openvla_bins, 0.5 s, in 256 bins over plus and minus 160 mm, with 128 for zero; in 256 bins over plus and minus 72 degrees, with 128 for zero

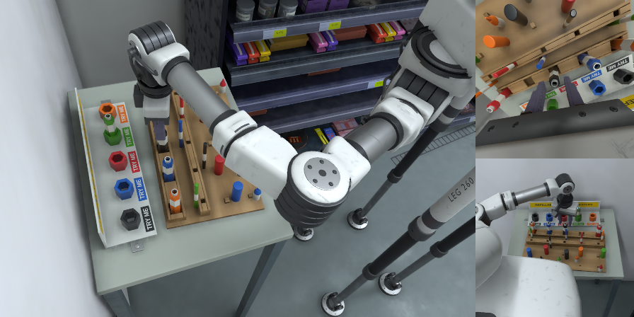R -168 -69 844, -10 57 82, 7 82 -56, 36. Base. Camera 776, 11 -56 -82

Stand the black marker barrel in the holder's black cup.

126 139 144 128 128 128 22 128 128 128
